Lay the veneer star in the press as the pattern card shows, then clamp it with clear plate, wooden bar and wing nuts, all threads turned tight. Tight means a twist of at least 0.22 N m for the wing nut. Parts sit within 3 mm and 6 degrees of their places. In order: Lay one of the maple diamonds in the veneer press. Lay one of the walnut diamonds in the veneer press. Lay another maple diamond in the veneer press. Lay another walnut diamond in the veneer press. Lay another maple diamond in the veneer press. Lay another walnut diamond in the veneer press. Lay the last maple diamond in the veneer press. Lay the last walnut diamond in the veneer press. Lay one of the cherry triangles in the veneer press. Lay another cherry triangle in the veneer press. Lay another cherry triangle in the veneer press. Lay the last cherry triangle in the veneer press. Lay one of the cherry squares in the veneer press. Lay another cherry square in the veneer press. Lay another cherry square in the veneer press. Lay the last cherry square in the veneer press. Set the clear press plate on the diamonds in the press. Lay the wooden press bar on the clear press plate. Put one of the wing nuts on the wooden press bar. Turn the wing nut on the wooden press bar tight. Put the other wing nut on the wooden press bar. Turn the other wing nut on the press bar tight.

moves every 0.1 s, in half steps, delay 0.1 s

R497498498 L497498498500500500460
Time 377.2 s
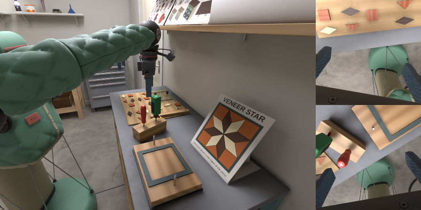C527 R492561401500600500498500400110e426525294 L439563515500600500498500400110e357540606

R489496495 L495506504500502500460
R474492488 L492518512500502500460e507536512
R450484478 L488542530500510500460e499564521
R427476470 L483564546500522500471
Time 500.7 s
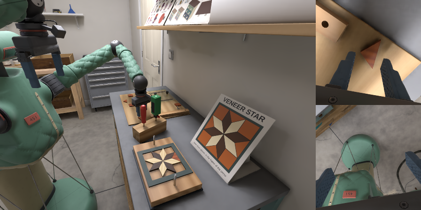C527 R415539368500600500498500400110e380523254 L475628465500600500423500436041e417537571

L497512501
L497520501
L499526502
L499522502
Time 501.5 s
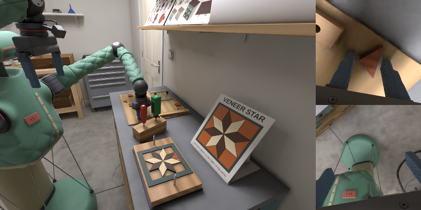C527 R415539368500600500498500400110e380523254 L475635465500600500423500436041e419540571

hold
L497498501500498500460
hold
hold
hold
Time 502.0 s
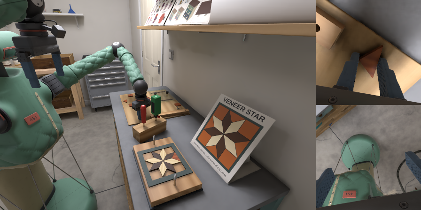C527 R415539368500600500498500400110e380523254 L475635465500600500423500436028e419540571

L499488502
L499470502e499492497
L507446504e494484498
L522424510e489474498
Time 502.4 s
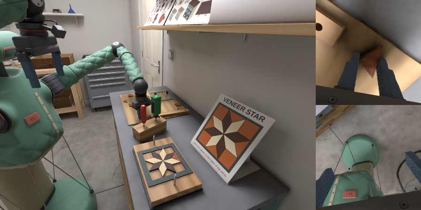C527 R415539368500600500498500400110e380523254 L475633465500600500423500436028e419539571

L546424520e496482495
L574444529e509496489
L597470531e525508480
L605488525e536508466
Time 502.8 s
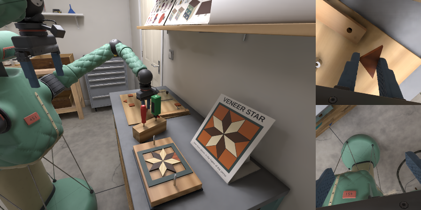C527 R414539368500600500497500400110e380523254 L485619468500600500423500436028e417535571

L607492507501502498500e547508452
L607492485499506497500e560510436
L597492460499508497500e567512424
L593492441501508498500e574514410
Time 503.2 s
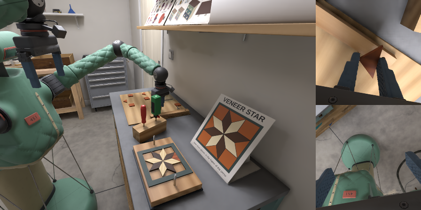C527 R415539368500600500497500400110e380523254 L507617470499600500422499437028e425536563

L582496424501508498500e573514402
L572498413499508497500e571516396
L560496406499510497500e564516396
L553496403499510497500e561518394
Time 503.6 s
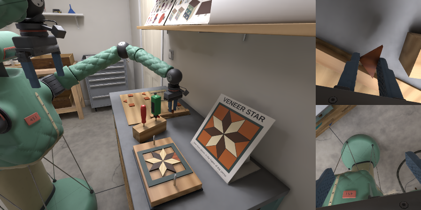C527 R415539368500600500498500400110e380523254 L526617456499600500419499442028e438537544

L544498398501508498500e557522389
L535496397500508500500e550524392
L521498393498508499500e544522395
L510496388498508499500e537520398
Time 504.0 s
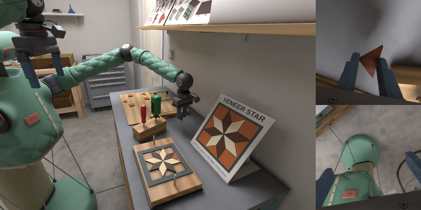C527 R415539367500600500498500400110e380523254 L537616431499600500415499448013e450540519

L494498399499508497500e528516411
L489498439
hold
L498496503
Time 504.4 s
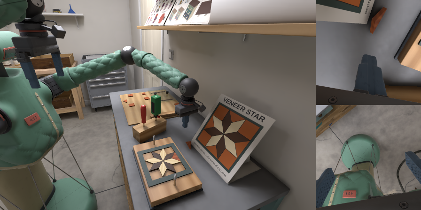C527 R415539367500600500498500400110e381522254 L536617414500600500413500451000e453540509

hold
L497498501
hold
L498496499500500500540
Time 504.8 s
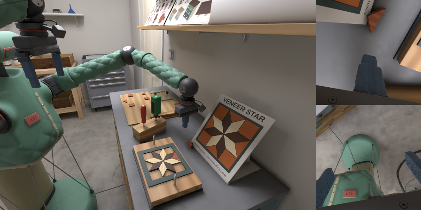C527 R415539368500600500498500400110e380522254 L536617414500600500413500451000e453540509

L503496492500500500540
L504498486500494500540
L503502488500480500540
L504504491500468500528
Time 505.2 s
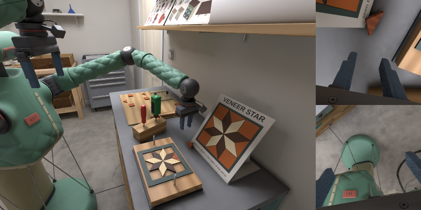C527 R414539367500600500497500400110e380522254 L537617412500600500413500450044e453541506

L503506492498462499500e508508472
L501506491498462499500
L500504493500464500500
L502506494500464500500
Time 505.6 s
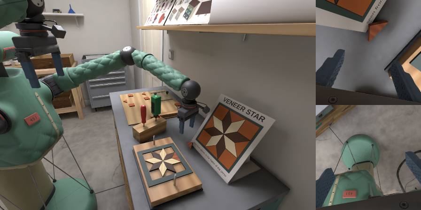C527 R415539368500600500498500400110e380522254 L538618410500600500428500430072e454540504

L502506494500464500500
L502508494500464500500e507508471
L502506494500464500500
L501504491500464500500
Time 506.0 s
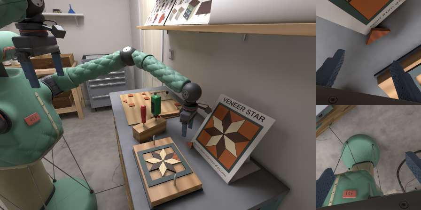C527 R415539368500600500498500400110e380522254 L539621408500600500449500414072e454540501

L500506493500464500500
L502508494500464500500e507512471
L502508494498464499500e507510471
L501506491498464499500
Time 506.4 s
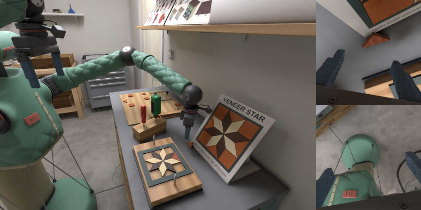C527 R415539367500600500497500400110e380522254 L539623406500600500474500404072e454539497

L500506493500464500500
L502506494500464500500
L502508494500464500500
L502508494500464500500e508512469
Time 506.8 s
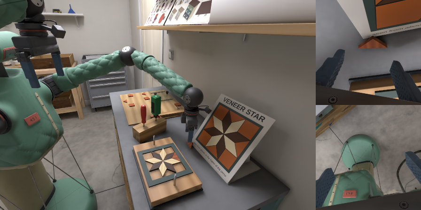C527 R415539367500600500498500400110e380522254 L540624404500600500500500400072e454539494

L503510492500468500500e507512467
L502506494501476498500
L499504497
hold
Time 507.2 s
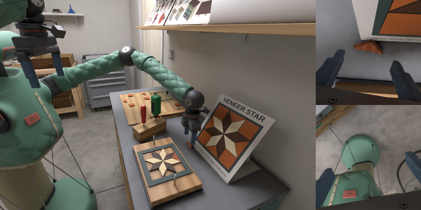C527 R415539367500600500498500400110e380522254 L541627403500600500522500403072e455539491

L498496503498500499500
hold
hold
hold
